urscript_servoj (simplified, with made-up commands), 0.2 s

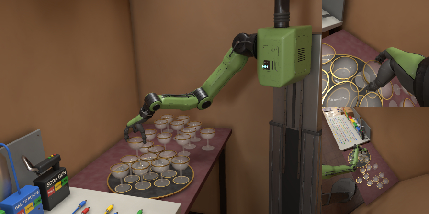R joints 19 33 83 -84 58, 530 -477 170, 0 0 -100, 44 -90 0, 77, tips 15 1 125, 24 93 126, 6 94 125, -10 44 55. Torso joints 821. Base. Camera 1365 845 774, -58 -77 -28, -78 62 -8
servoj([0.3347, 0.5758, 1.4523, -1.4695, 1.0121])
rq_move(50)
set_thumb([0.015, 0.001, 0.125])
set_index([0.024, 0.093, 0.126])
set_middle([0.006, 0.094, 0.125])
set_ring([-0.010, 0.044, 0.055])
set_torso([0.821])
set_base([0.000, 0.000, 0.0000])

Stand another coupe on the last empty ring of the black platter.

servoj([0.3088, 0.5581, 1.3959, -1.3646, 0.9904])
rq_move(90)
set_thumb([0.014, 0.016, 0.126])
set_index([0.023, 0.088, 0.126])
set_middle([0.006, 0.084, 0.124])
set_base([0.000, 0.000, 0.0002])
